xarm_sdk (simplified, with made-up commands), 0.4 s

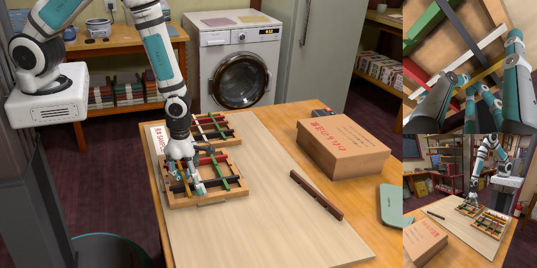R 425 -179 47, 1 -3 -100, -100 2 -1, 6, tips 0 -11 146, 100 -33 140, 6 9 146, -6 9 146, -96 -31 143. Base. Camera 277 -1018 710, 21 83 -51, 97 -25 -1
arm.set_servo_cartesian([424.9, -179.4, 46.9, -179.5, -1.6, -91.1])
arm.set_gripper_position(31)
arm.move_thumb(0.0, -11.2, 146.5)
arm.move_index(100.0, -32.8, 139.9)
arm.move_middle(5.9, 8.8, 146.2)
arm.move_ring(-5.9, 9.2, 145.6)
arm.move_little(-95.8, -31.2, 142.5)
base.move(0.0, 0.0, 0.0)

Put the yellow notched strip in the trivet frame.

arm.set_servo_cartesian([424.8, -179.1, 45.1, -179.6, -1.5, -91.1])
arm.set_gripper_position(38)
arm.move_thumb(0.0, -12.3, 146.5)
arm.move_index(100.6, -32.7, 139.8)
arm.move_middle(5.9, 9.9, 146.3)
arm.move_ring(-6.0, 10.3, 145.6)
arm.move_little(-95.5, -31.1, 142.7)
base.move(0.1, 0.0, 0.0)
